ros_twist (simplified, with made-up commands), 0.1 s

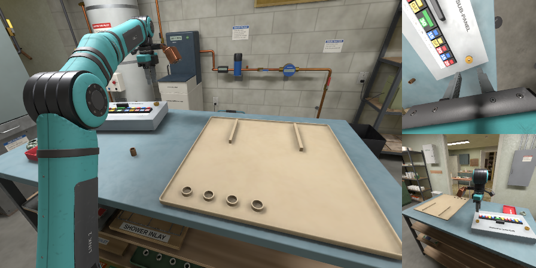R 733 481 1074, 0 0 -100, 92 40 0, 37. Base. Camera 191 -280 1268, 66 57 -49, 63 -78 -6

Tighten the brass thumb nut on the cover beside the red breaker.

finished: true
